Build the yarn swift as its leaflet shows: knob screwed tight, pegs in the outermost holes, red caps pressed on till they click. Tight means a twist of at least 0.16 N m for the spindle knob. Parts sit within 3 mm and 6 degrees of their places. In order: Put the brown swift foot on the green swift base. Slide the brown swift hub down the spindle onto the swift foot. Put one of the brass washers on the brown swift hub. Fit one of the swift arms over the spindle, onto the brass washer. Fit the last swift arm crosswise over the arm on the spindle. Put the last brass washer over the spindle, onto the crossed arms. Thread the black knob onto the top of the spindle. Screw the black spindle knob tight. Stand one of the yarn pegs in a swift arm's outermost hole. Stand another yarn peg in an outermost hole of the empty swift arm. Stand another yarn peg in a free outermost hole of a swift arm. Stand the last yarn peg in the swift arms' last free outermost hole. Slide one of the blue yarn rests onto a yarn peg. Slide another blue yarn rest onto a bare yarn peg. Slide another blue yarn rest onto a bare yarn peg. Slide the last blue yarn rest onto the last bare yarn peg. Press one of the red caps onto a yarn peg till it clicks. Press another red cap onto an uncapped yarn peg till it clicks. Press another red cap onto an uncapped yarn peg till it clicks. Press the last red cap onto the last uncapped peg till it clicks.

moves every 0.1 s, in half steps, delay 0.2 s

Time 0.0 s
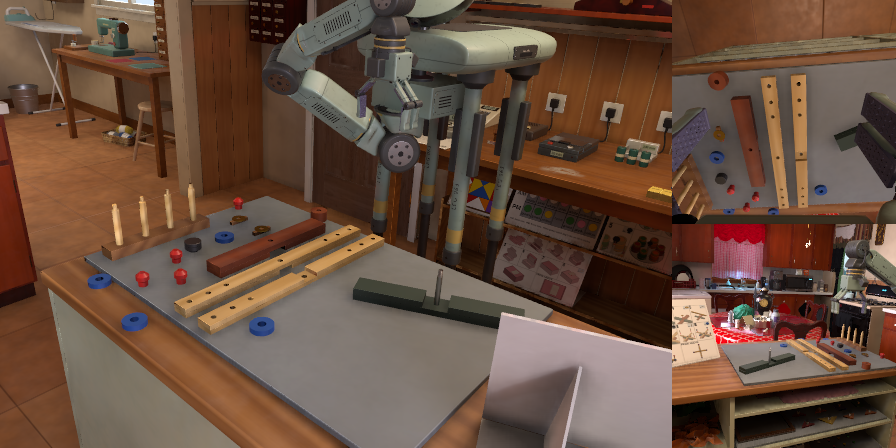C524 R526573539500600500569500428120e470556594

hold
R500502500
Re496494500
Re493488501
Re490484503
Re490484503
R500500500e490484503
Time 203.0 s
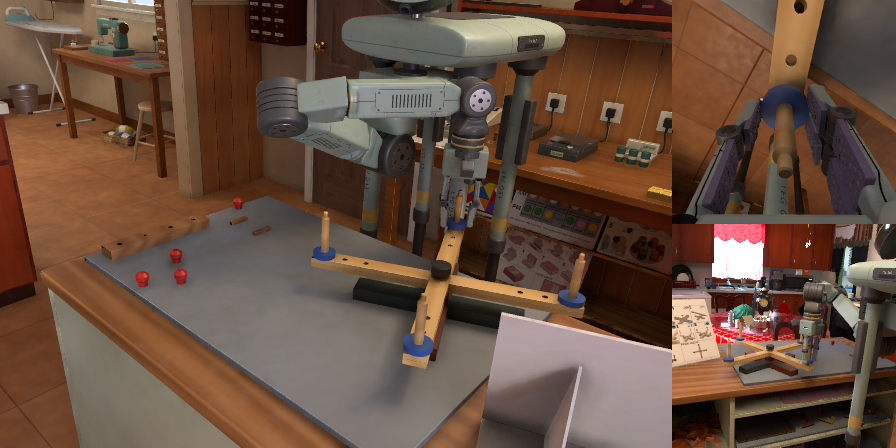C524 R565615513500600500401500517039e475560509

hold
hold
hold
hold
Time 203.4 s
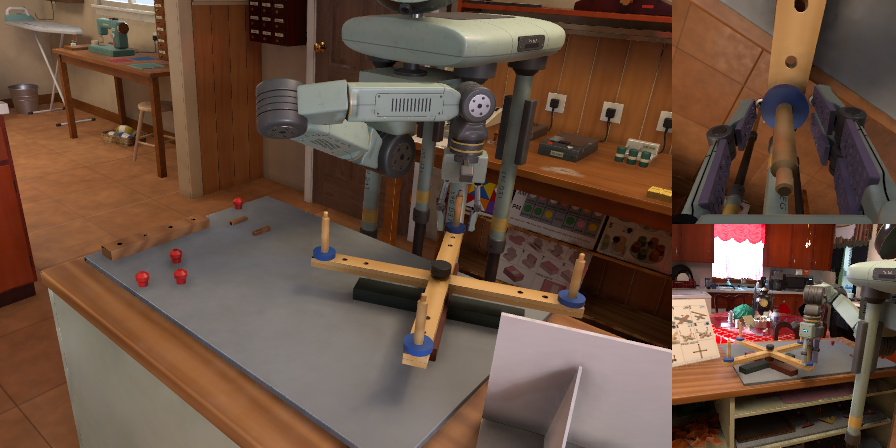C524 R565616513500600500401500517054e475561509

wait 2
R500480500
R500456500e506492502
R500432500
R500418500
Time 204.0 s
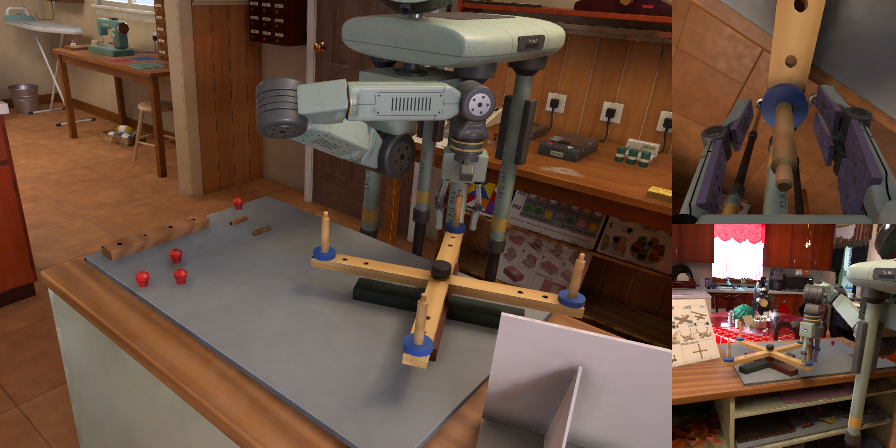C524 R565615513500600500401500517056e475560509

R496422500
R491436501502500501488
R481448499e494494509
R471454497e487502512
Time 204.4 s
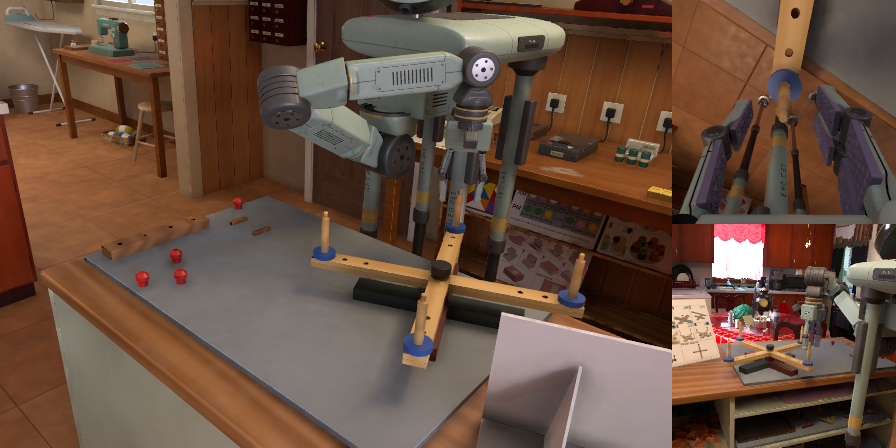C524 R565598513500600499401500517056e476555512

R463464496e478508517
R454470496e473514519
R446478495
R438484494
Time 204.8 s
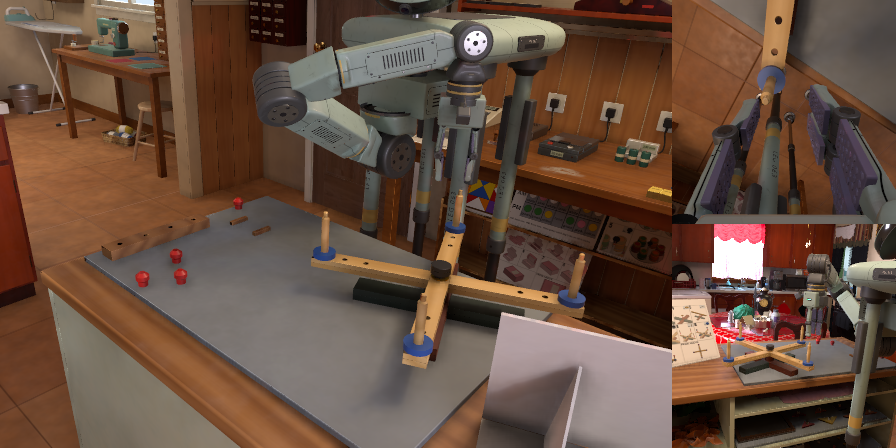C524 R559588513500600500401500517044e473556515

R428490492e450518555
R419496493e441504586
R408504493e438502609
R402508492e443506619
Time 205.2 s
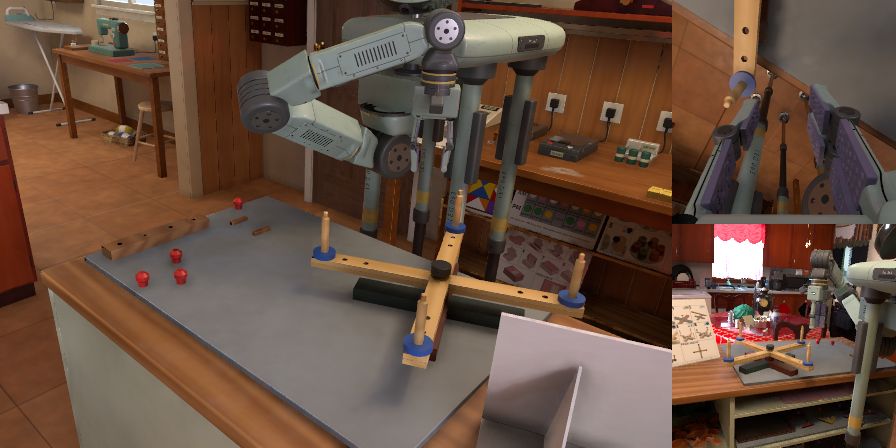C524 R545584511501600500401501517044e464560523

R400514492e453504626
R401516494e468498627
R409516500e483492622
R412516503e490500608
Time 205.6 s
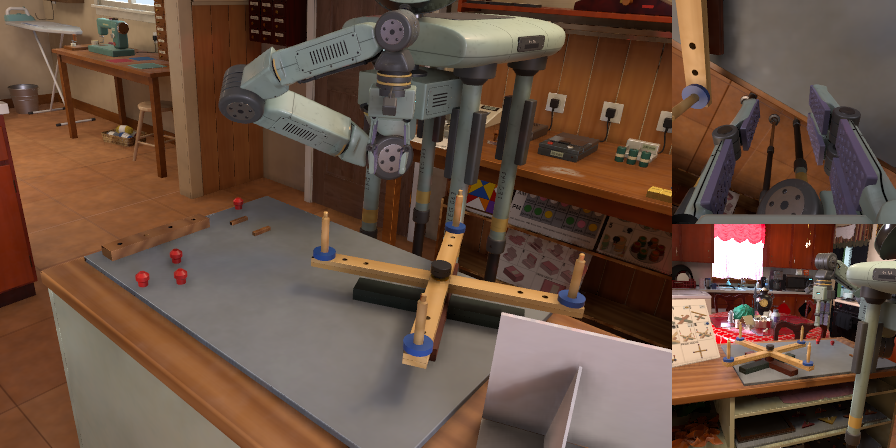C524 R524586510501600501401501517044e451562548

R418516510e495506597
R424516517e503502594
R426516522e506504591
R429516527e510508586
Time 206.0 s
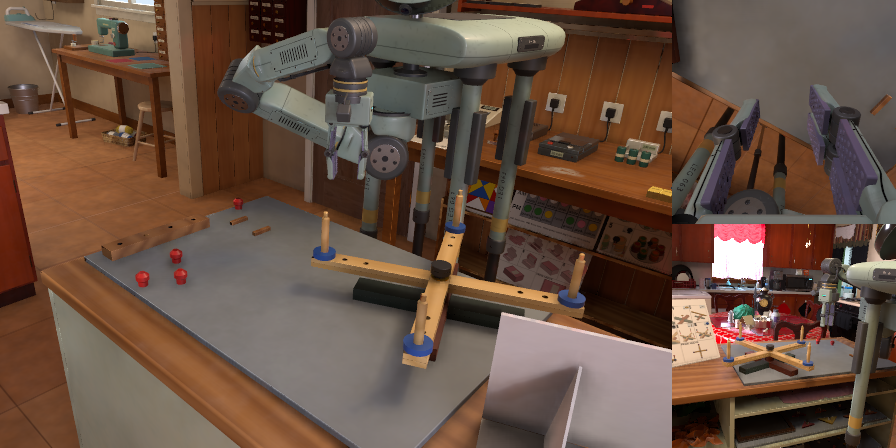C524 R505589511501600501401501517044e448562572

R429518536499500502500e523500598
R425518545e531498603
R430518549e536500597
R435518553e534512587
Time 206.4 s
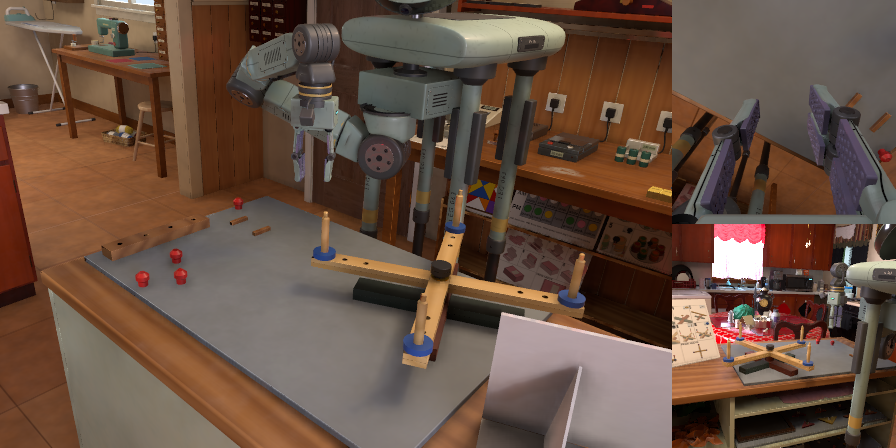C524 R489593517501600500401501517044e451563593

R437518559e540510583
R440516562e550502583
R439516570e560500585
R438518578e567502584
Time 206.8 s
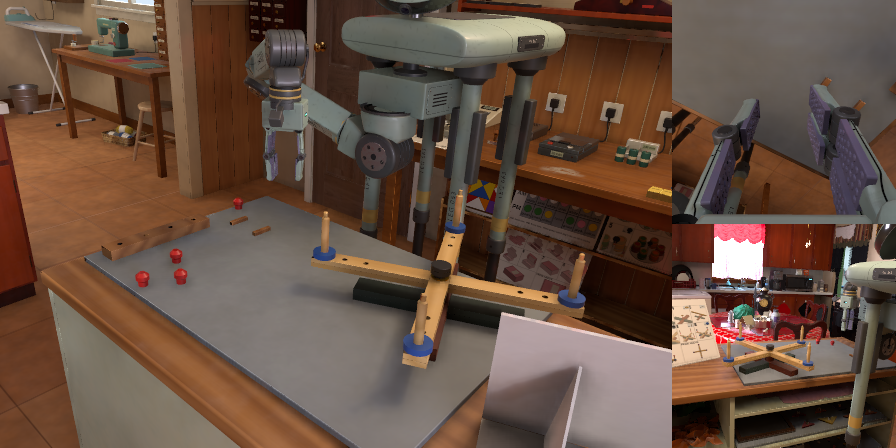C524 R474597529500600500401501517043e459565613

R441520582e572500577
R440522588e571508570
R441526586e568510562
R443530582e561510551
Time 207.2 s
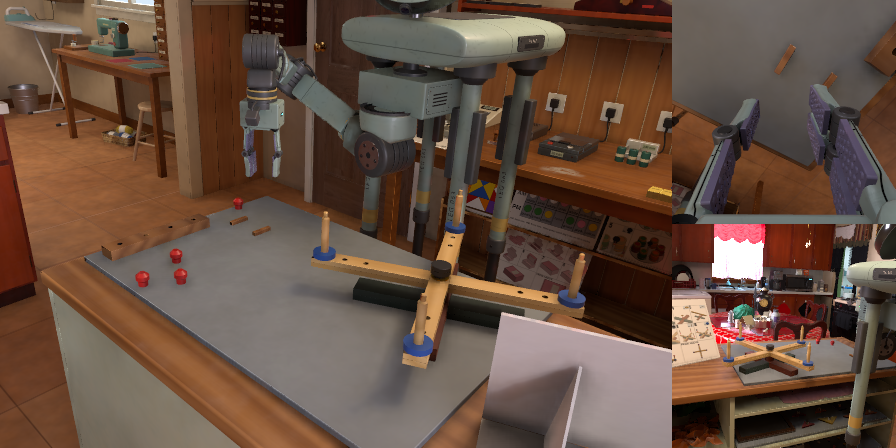C524 R461601545500600500401500517044e473566631

R451532573e543520537
R457536564e538514528
R468540547e536498519
R475542535e524504514
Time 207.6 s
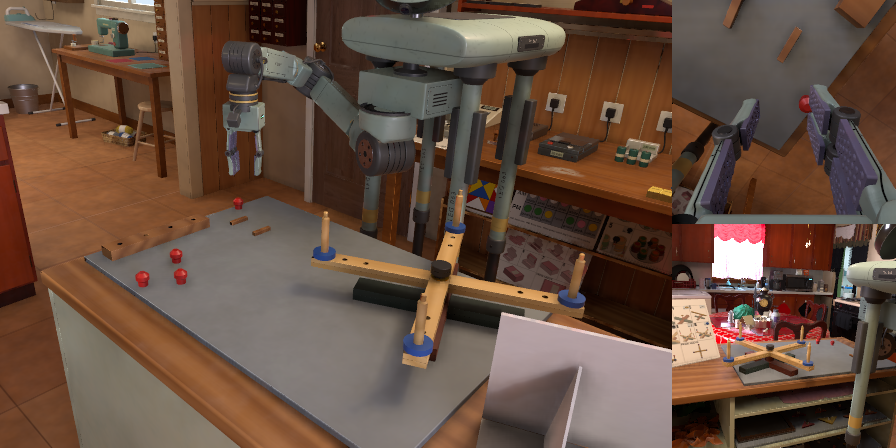C524 R448608563500600499401501517044e486570643

R485536520
R494526509
R499516502
hold
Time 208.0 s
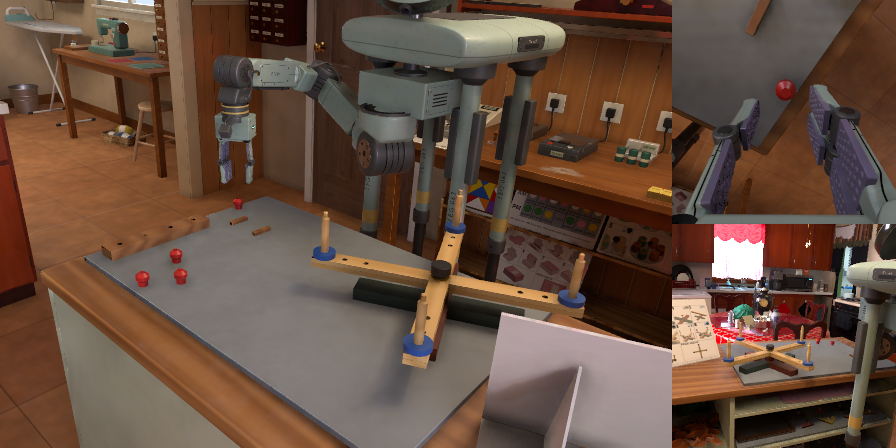C524 R443616572500600500401500517044e491572646

hold
hold
R500518500
R500538500
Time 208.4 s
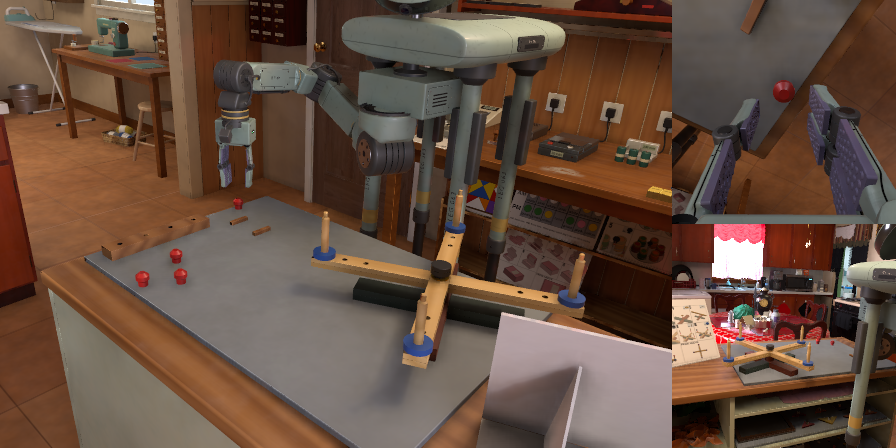C524 R443619572500600500401500517044e491573647

R500548500
R500546500
R500534500
R500520500
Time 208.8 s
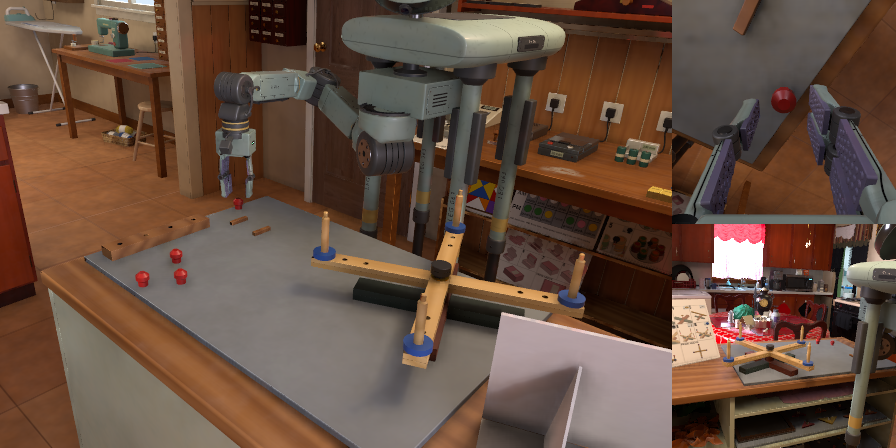C524 R443627572500600500401500517043e491576647

R500508500
hold
hold
R500500500500500500460
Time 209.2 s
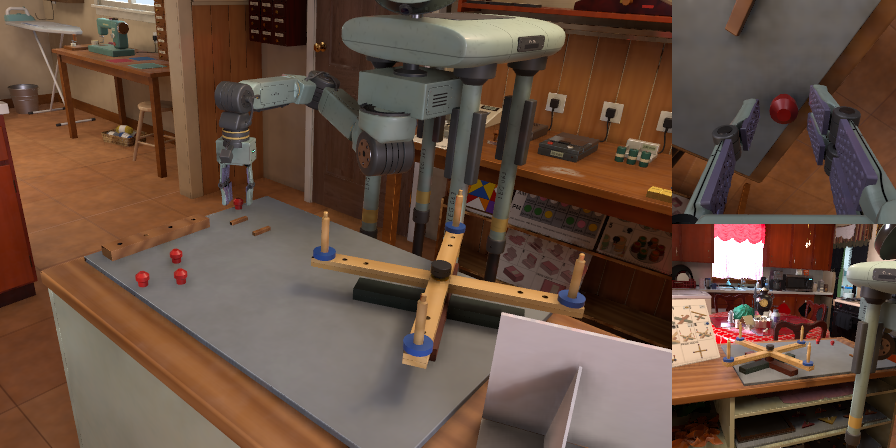C524 R443630572500600500401500517044e491578648

R500500500500500500460
R500500500500500500460
R500500500500500500463
hold
hold
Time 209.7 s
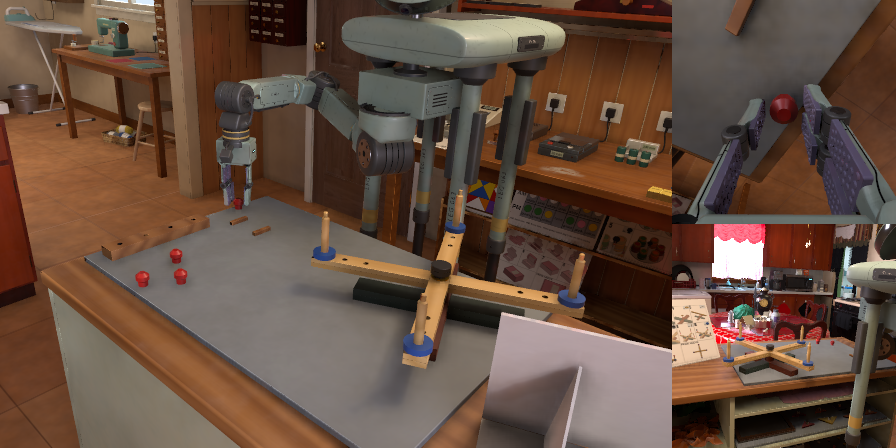C524 R443630572500600500401500517029e491578648

hold
hold
hold
hold
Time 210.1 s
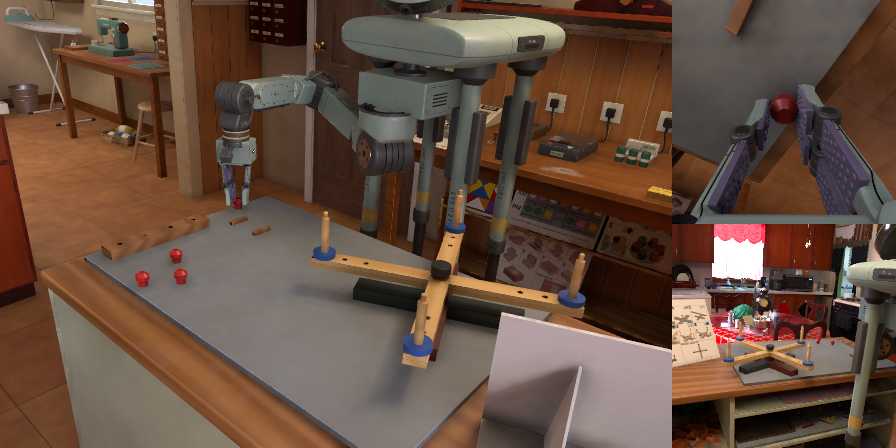C524 R443630572500600500401500517023e491578648

R502486496
R506472491
R516462476
R527460461
R539460440
